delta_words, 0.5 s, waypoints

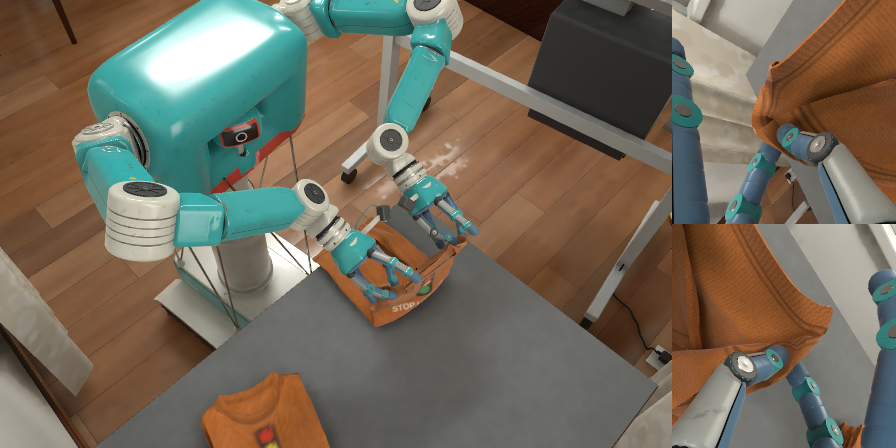R 96 900 512, 72 48 -49, -54 -5 -84, 0, tips 0 -5 124, 75 0 122, 0 9 126, -75 0 122. L 217 894 613, 59 46 -66, -78 12 -61, 0, tips 0 3 124, 83 0 119, 0 -9 126, -75 0 122. Base. Camera 1841, 0 81 59, 100 0 0

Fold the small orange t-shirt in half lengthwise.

R left 5 down 5 away 4 tipaway 0 close 1t500520487i500500500m500472480r500500500 L left 5 down 5 away 6 tipaway 0t500482487i502500498m500530479r500500500 B500500500
